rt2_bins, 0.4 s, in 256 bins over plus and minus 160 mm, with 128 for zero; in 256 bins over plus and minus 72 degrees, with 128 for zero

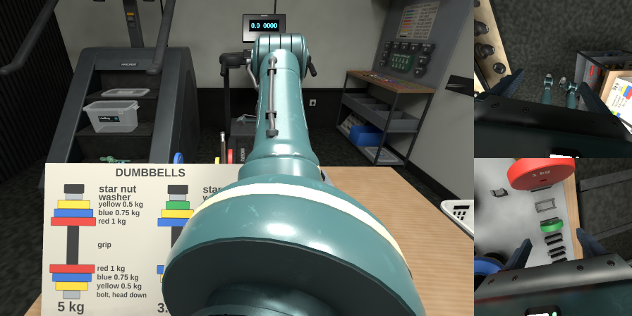R 162 -814 105, 15 -23 -96, 24 -93 26, 88. L 547 180 317, 0 0 -100, 0 -100 0, 110. Base. Head -75 28. Camera 53 -88 495, 23 -85 -48, -97 -26 0

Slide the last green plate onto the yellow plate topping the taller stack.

0 132 122 98 128 128 128 92 128 128 128 128 128 128 0 128 128 128 128 128
